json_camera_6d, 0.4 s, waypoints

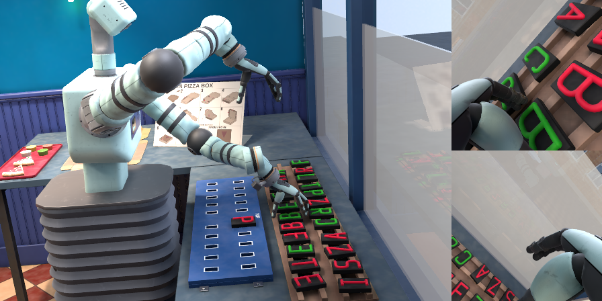R 85 -135 1455, 8 95 30, 100 -8 0, 81, tips 13 -10 103, 18 89 104, 3 90 105. L 194 192 1694, 8 95 30, -100 8 2, 81, tips 13 9 104, 18 -87 105, 4 -88 105. Base. Camera 743, -8 -95 -30
{"right": {"position": [0.085, -0.135, 1.455], "rotation": [-0.021, -0.301, 0.954, 0.996, -0.084, -0.004], "gripper": 0.081, "thumb": [0.013, -0.010, 0.103], "index": [0.018, 0.089, 0.104], "middle": [0.003, 0.090, 0.105]}, "left": {"position": [0.194, 0.192, 1.694], "rotation": [0.005, 0.303, -0.953, -0.997, 0.078, 0.020], "gripper": 0.081, "thumb": [0.013, 0.009, 0.104], "index": [0.018, -0.087, 0.105], "middle": [0.004, -0.088, 0.105]}, "base": [0.000, 0.000, 0.000]}

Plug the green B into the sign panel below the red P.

{"right": {"position": [0.085, -0.135, 1.455], "rotation": [-0.021, -0.301, 0.953, 0.996, -0.084, -0.004], "gripper": 0.081, "thumb": [0.013, -0.010, 0.103], "index": [0.018, 0.089, 0.104], "middle": [0.003, 0.090, 0.105]}, "left": {"position": [0.194, 0.195, 1.696], "rotation": [0.005, 0.302, -0.953, -0.997, 0.079, 0.020], "gripper": 0.081, "thumb": [0.013, 0.009, 0.104], "index": [0.017, -0.088, 0.104], "middle": [0.003, -0.088, 0.105]}, "base": [0.000, 0.000, 0.000]}
